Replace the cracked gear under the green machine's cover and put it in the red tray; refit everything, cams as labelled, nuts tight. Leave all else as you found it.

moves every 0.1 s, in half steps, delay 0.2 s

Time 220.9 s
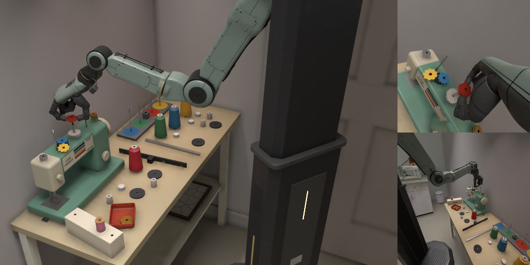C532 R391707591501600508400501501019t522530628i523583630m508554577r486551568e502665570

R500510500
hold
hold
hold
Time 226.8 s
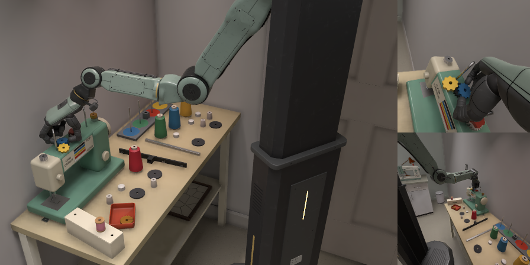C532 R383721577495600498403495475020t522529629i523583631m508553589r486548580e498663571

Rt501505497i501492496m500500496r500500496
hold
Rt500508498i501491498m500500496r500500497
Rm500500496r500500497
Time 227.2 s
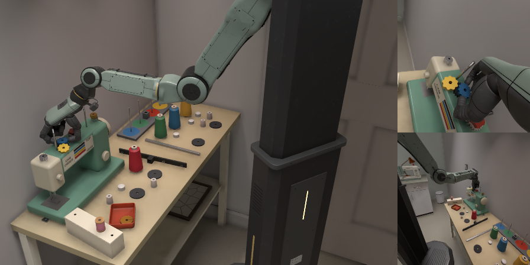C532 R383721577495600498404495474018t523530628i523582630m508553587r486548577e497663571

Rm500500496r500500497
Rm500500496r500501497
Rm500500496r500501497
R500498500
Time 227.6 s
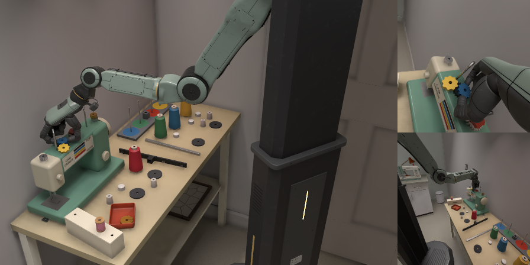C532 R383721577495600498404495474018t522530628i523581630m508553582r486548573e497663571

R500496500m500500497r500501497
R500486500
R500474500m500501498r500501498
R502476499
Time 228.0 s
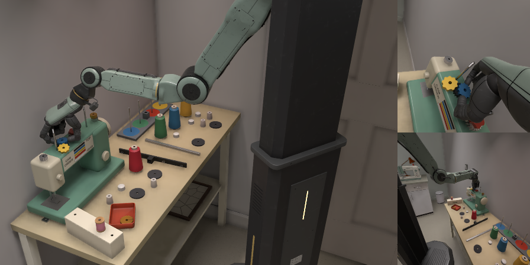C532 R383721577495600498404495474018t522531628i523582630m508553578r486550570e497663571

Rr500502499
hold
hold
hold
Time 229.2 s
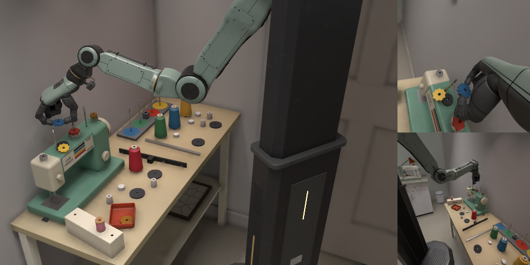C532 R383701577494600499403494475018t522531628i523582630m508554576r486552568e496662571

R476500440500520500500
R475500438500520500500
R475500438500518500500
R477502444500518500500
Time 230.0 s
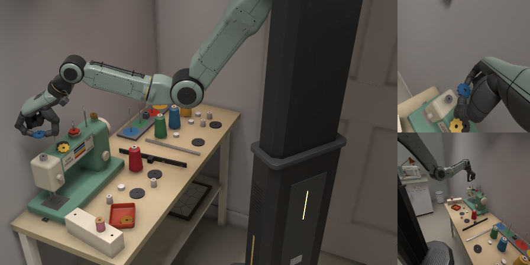C532 R374702555495600500400495499018t522531628i523582630m508554576r486552568e492660560

R502552501
R502550501
R500542500
R500532500t501506498i501493497
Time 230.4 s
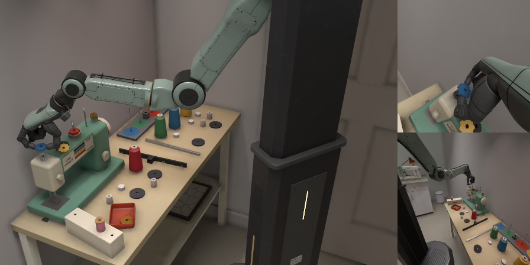C532 R374713554495600500400495500018t522531628i523582630m508554576r486552568e493661559

R500516500t500502499i500498499
Rt500499500i500501500
hold
Rt500498500
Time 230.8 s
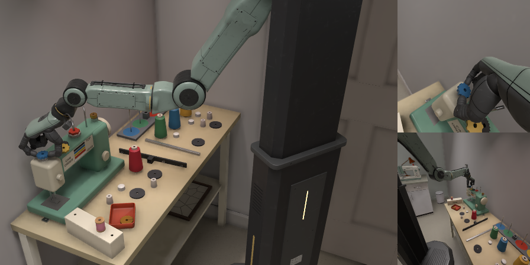C532 R374719554495600500400495500019t523531628i523583631m508554576r486552568e493661559

Ri500501500
Rt500497500i500503500
Rt499493501i499507499m500499504r500498503
Rt499494500m500499508r500497507
Rt499497500i499503500m500498509r500497508
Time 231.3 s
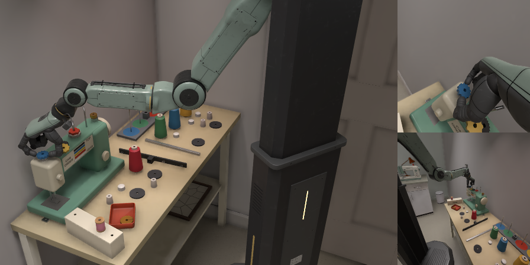C532 R374719554494600500400494500023t522527629i523585631m508554576r486552568e493661559

R500500500m500500507r500498508
Rt500501500m500500506
Rr500500503
Rr500500502
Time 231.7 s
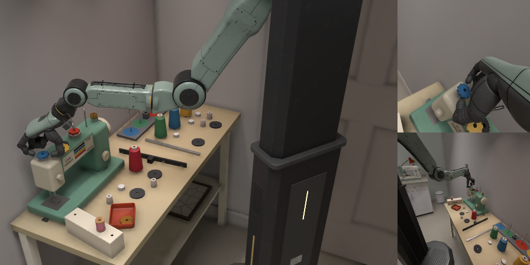C532 R374719554494600500400494500029t521523629i522590630m508552586r486548577e493661559

hold
R500496500
R500480500
R500462500
R502450499
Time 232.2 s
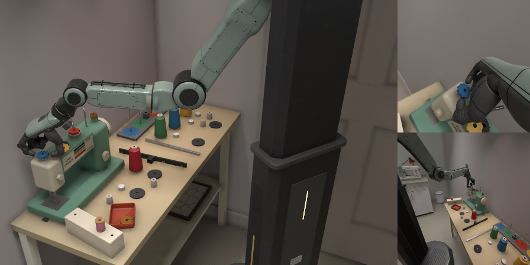C532 R374719554494600500400494500029t522523629i522590631m508552589r486548580e493661559

R500444500
R500440500
R503442503500502500500
R513458515499514504500
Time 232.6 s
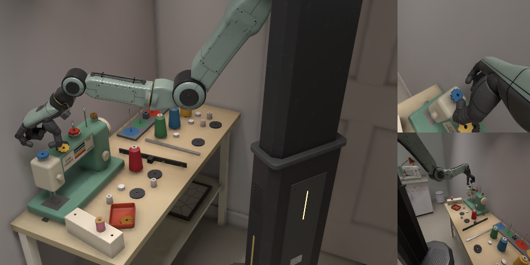C532 R374708554494600500400494500029t522523629i522590631m508552589r486548580e493661559

R526474530499526511500
R537488539498536515500
R542496544499542517500
R543502546499542519500
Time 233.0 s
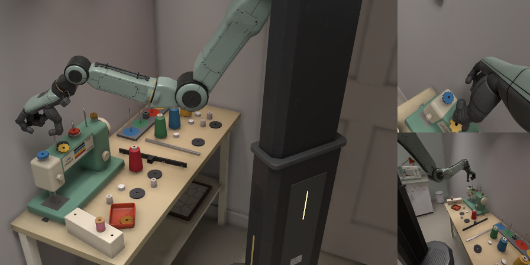C532 R376699558490599500401490510029t522523629i522590631m508552589r486548580e497663559

R540506544499542519500
R534518536499540517500
R524530524500536515500
R512544507501526510500
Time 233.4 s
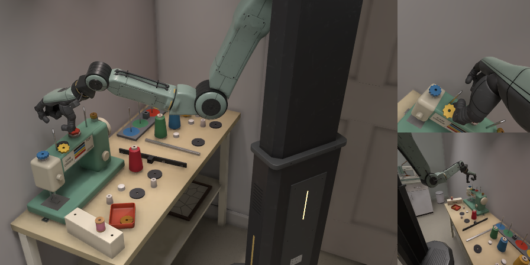C532 R385698568476597504412477541029t522523629i522590631m508552589r486548580e511669558

R501552496500518506500
R497556490500514506500
R497554489502512506500
R497546490501508502500
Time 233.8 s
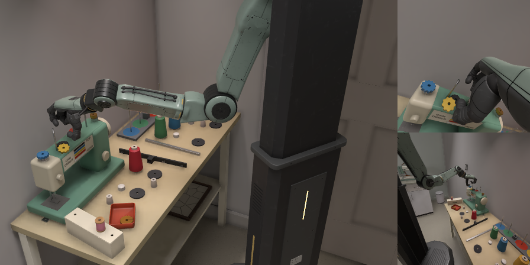C532 R388707570469595509425470559029t522523629i522590631m508552589r486548580e516671557

R495532491
R499518496
hold
R500500500
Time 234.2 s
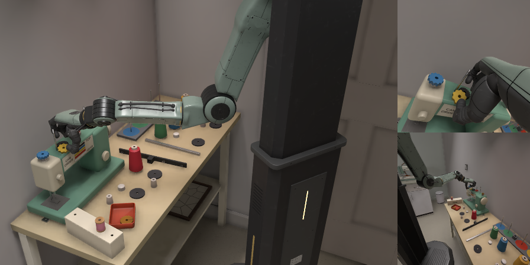C532 R386717568468594511429468563029t522523629i522590631m508552589r486548580e515671555

hold
R500500500
R502506499501502502500
R501514498
R501516498500502500500
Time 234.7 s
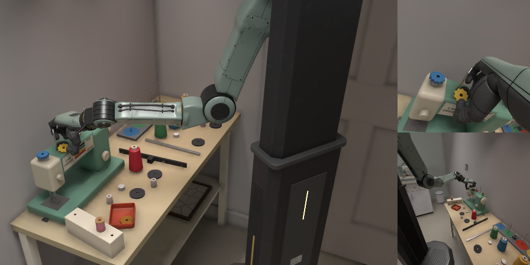C532 R386718568468594511429468563029t522523629i522590631m508552589r486548580e515671555

R500514500
R500512500
R500510500
R500508500
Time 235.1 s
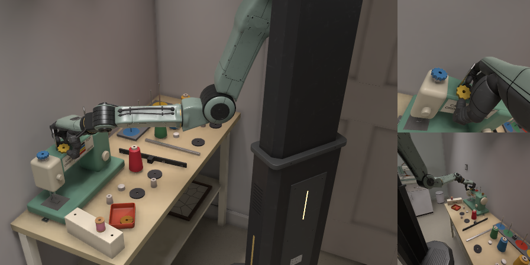C532 R387721568468594512430468564029t522523629i522590631m508552589r486548580e514671555

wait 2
Rt500501500i500499500
Rt501504500i501495500
Rt501507500i501492500
Rt500510500i501490500
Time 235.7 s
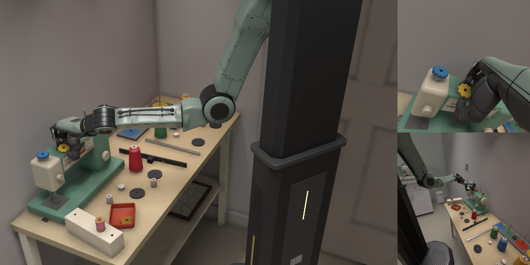C532 R387722568468594512430468564028t522523629i522589631m508552589r486548580e514671555

Rt500501500i500499500
Rt500502498i500498498m500500498r500500498
Rt501505497i501495496m500500496r500500496
Rt501507498i501493497
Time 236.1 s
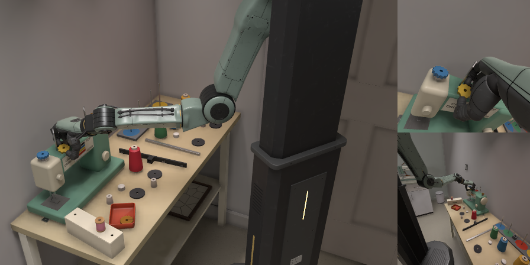C532 R387722568468594512430468564019t522529629i523583631m508552589r486548580e514671555

Rt501508498i501492498m500500496r500500496
Rm500500496r500500497
Rt500509498m500500496r500500497
Ri501492498m500500496r500501497
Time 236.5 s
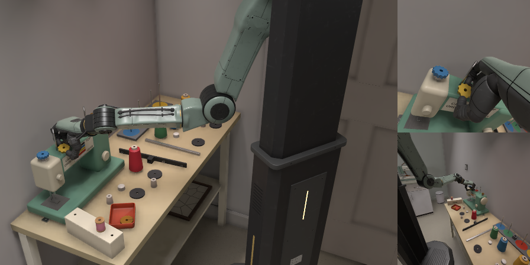C532 R387722568468594512430468564019t522530628i523582629m508552585r486548576e514671555

Rm500500496r500501497
hold
Rm500501497r500501497
R501498502
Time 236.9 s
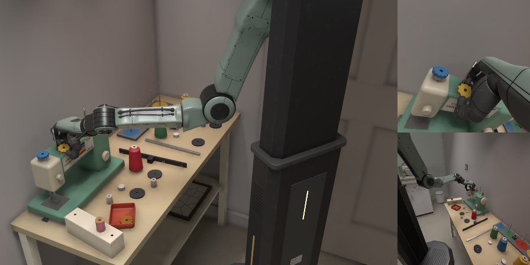C532 R387722568468594512430468564018t522530629i523582630m508552580r486549572e514671555

R501496502
R500494500t501509497m500501499r500502498
R500494500
R502494501
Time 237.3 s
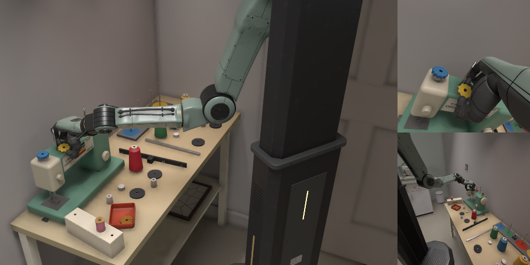C532 R387722568468594512430468564019t522530629i523582630m508553577r486550569e514671555

R502496501
hold
hold
R502484506
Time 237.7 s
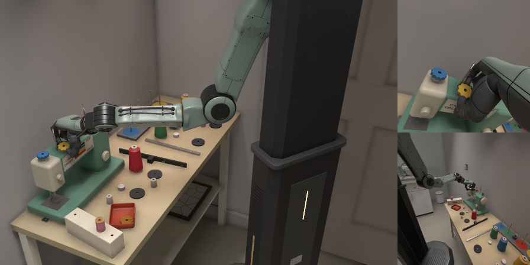C532 R387721568468594512430468564019t522530629i523582630m508554576r486552567e515671555

R506466513
R508458519498492499500
R504452522494482495500
R503448524492478494500
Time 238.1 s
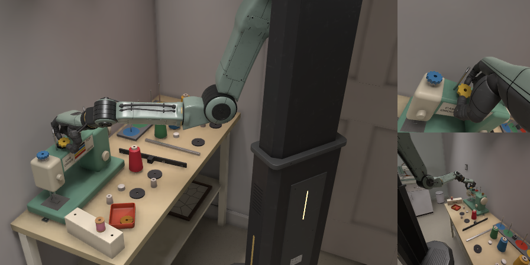C532 R388716570468594511430468563019t522530629i523582630m508554576r486552567e516671556

R504450526491474492500
R503462532491470490500
R503474537491466490500
R501486539490462488500
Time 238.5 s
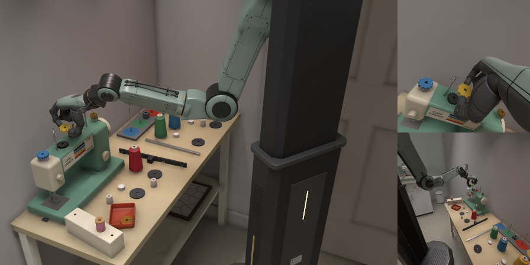C532 R389705575472596500417476551019t522530629i523582630m508554576r486552567e517672559

R502494541488460489500
R502500543488458489500
R502502543488460489500
R501508537488464489500
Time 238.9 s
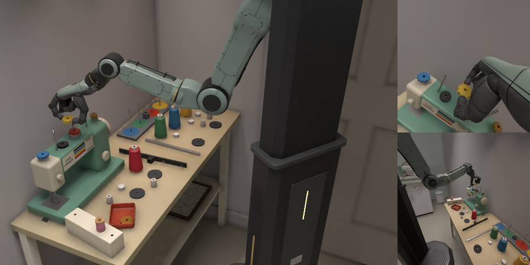C532 R390703583482597485404486526019t522530629i523582630m508554576r486552567e513670566

R500514529491470490500
R501510516494484495500
hold
hold
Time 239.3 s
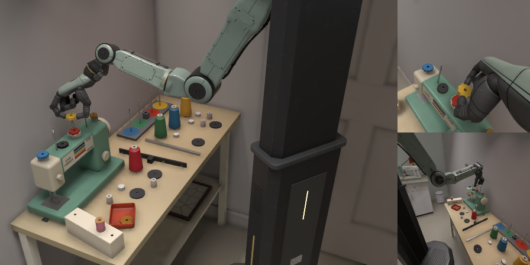C532 R390705590494597475400495502019t522530629i523582630m508554576r486552567e503665576

hold
hold
hold
R500504500
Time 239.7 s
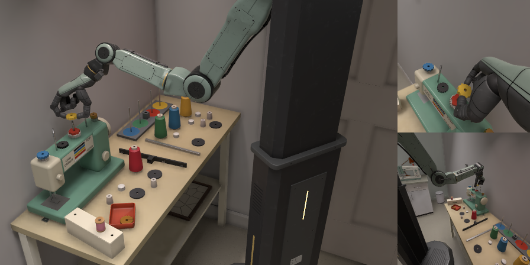C532 R391705590494597475400495501019t522530629i523582630m508554576r486552567e503664577

R499508498
R499508498
R499508498
R499510498
